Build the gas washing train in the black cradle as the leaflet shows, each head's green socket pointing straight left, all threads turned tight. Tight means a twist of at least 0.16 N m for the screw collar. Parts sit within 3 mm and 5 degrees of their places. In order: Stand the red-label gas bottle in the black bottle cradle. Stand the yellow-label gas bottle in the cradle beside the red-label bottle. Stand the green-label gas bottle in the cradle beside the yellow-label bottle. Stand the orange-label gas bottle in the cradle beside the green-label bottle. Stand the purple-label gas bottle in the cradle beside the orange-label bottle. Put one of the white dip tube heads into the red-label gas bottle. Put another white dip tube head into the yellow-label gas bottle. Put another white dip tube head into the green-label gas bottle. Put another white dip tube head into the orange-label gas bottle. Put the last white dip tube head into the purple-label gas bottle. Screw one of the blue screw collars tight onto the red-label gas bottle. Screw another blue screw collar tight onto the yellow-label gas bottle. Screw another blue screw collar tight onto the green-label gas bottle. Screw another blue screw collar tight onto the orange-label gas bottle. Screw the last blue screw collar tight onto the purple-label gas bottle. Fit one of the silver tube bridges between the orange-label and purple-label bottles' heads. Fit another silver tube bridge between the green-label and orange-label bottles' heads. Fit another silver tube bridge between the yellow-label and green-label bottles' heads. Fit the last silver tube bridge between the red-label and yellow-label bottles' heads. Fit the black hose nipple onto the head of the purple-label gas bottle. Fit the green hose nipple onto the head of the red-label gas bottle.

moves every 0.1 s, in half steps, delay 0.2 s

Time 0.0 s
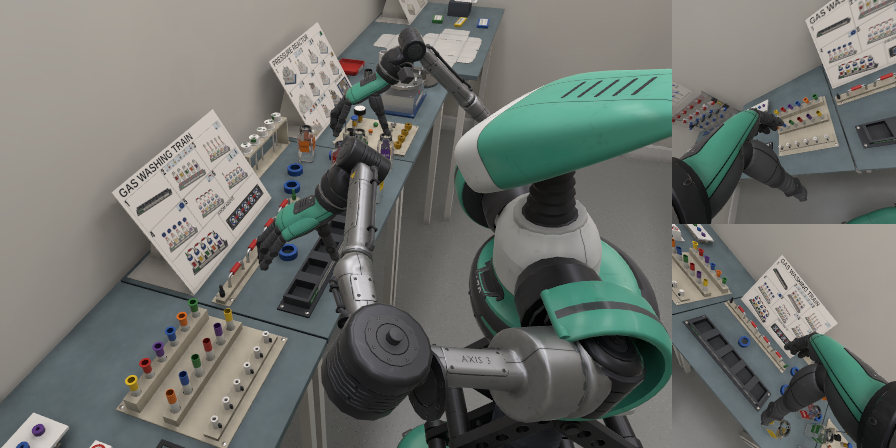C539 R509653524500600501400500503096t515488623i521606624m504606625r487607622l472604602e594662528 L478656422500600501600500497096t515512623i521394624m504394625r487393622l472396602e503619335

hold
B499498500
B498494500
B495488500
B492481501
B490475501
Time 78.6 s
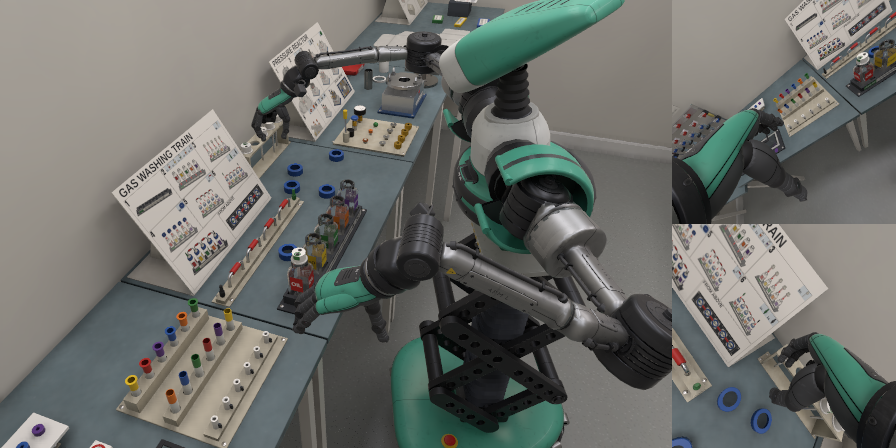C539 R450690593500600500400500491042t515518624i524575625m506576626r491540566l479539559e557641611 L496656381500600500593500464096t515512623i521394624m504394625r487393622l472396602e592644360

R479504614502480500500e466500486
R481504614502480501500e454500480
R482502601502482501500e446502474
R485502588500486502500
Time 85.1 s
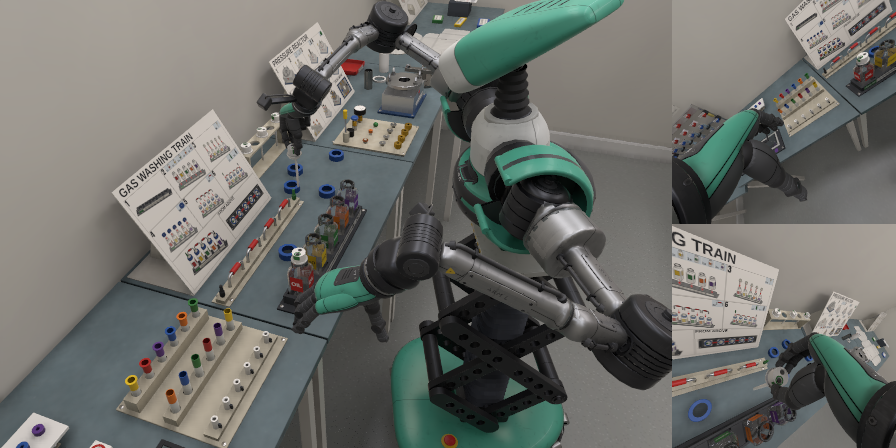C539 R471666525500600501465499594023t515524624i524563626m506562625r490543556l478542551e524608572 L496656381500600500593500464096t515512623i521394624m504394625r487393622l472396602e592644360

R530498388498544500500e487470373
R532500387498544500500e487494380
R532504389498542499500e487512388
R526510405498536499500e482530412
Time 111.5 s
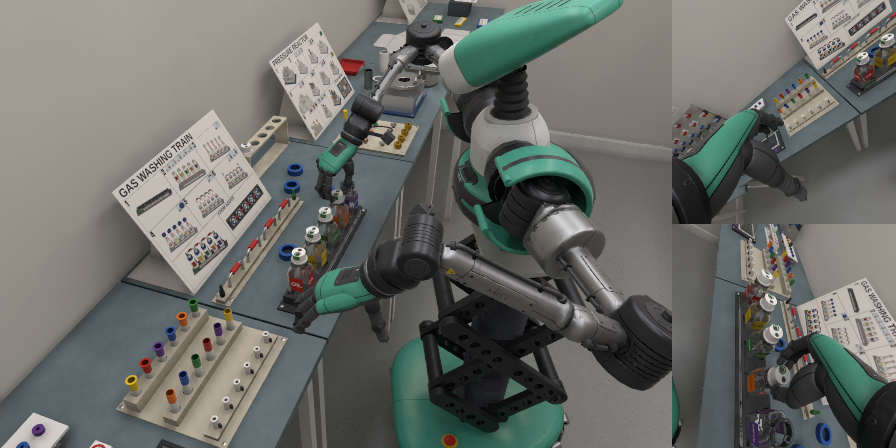C539 R496697524500600502419501442035t515521625i524571625m506572625r490542557l478541552e556633611 L496656381500600500593500464096t515512623i521394624m504394625r487393622l472396602e592644360

Rr500499507l501498505
Rr500499505
hold
Rr500500502l501500502
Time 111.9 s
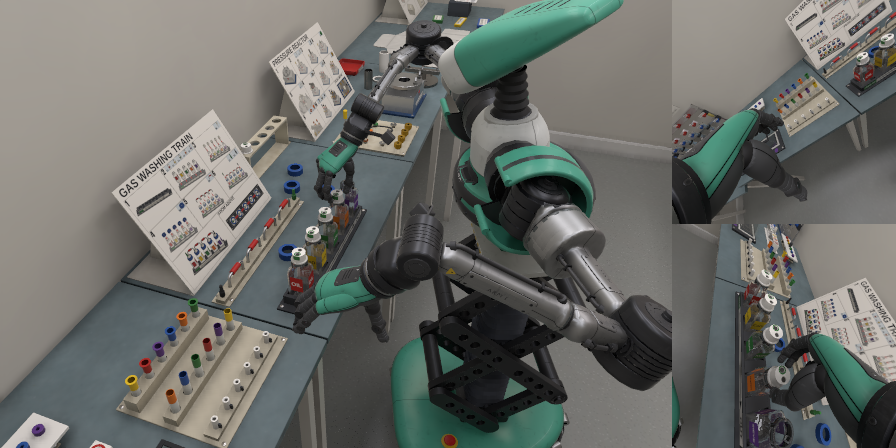C539 R496697524500600502419501442040t515519625i524574625m506574625r490541564l478539558e556633610 L496656381500600500593500464096t515512623i521394624m504394625r487393622l472396602e592644360

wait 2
R497472503500508500500t500499500i499501501m500501500
R488444511500516500500
R465436535500530500500i500501500
R443452561500542500500
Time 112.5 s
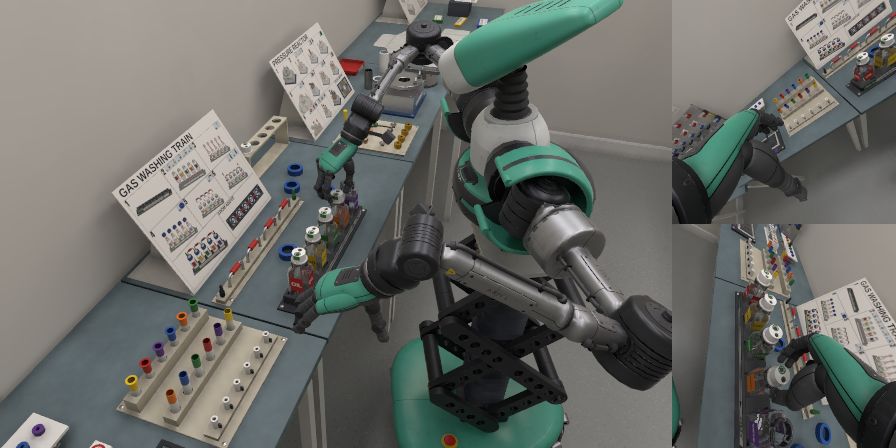C539 R495693524500600502417501444041t515519625i524575626m506575625r490540566l479539560e556632611 L496656381500600500593500464096t515512623i521394624m504394625r487393622l472396602e592644360

R427476580498548500500e509496502
R421496588498548500500e502496500
R417506590500548500500
R417510590500546500500
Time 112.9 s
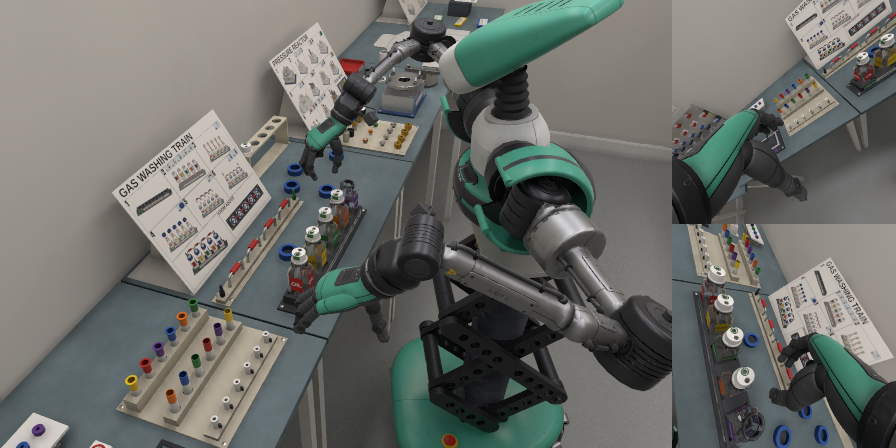C539 R483686536501600501405501470042t515518625i524575625m506575625r490541566l479539560e558631611 L496656380500600500593500464096t515512623i521394624m504394625r487393622l472396602e592644360

R417510588500546502500
R419508588500548502500
R419508588502548501500
R419508588502546501500e460488479
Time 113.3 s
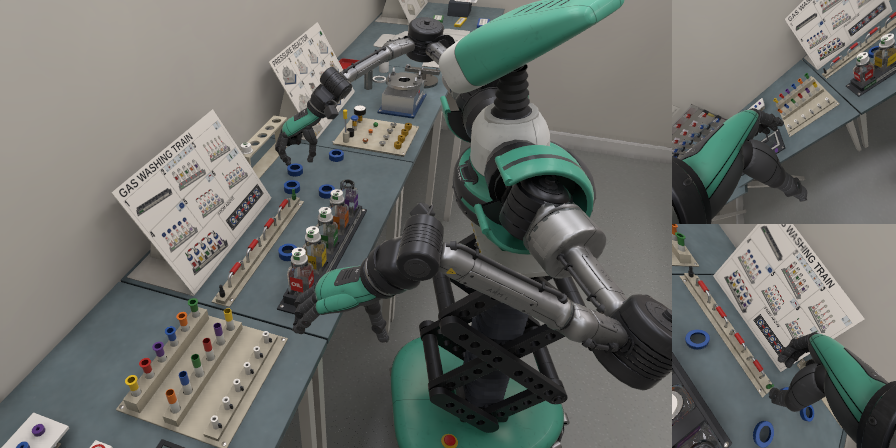C539 R467687554501600500400501502042t515518625i524575625m506575625r490541566l479539560e554631610 L496656381500600500593500464096t515512623i521394624m504394625r487393622l472396602e592644360

R417510588500546502500e454486474
R417508588500548502500e449486469
R419508588500548502500e446492466
R419508588500546502500e439498460
